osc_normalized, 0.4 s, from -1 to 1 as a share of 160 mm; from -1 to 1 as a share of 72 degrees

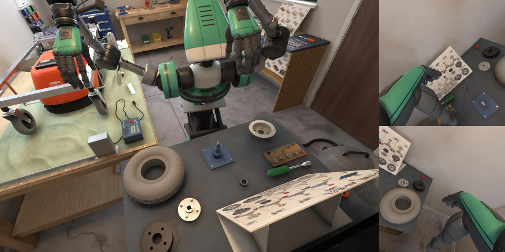R 385 -456 443, 0 0 -100, 100 0 0, 96, tips 15 -12 123, 21 106 124, 4 106 125, -13 107 122, -28 104 102. L 473 -6 457, 0 0 -100, -100 0 0, 96, tips 15 12 123, 21 -106 124, 4 -106 125, -13 -107 122, -28 -104 102. Base. Camera 959 -212 690, -72 8 -69, 17 98 -7

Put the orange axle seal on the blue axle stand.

[-0.012, -0.089, -0.043, 0.021, -0.006, -0.007, -1.00, 0.000, 0.000, 0.000, 0.000, 0.000, 0.000, 0.000, 0.000, 0.000, 0.000, 0.000, 0.000, 0.000, 0.000, 0.000, 0.000, 0.000, 0.000, 0.000, 0.000, 0.000, -1.00, 0.000, 0.000, 0.000, 0.000, 0.000, 0.000, 0.000, 0.000, 0.000, 0.000, 0.000, 0.000, 0.000, 0.000, 0.000, 0.000, 0.000, 0.000]
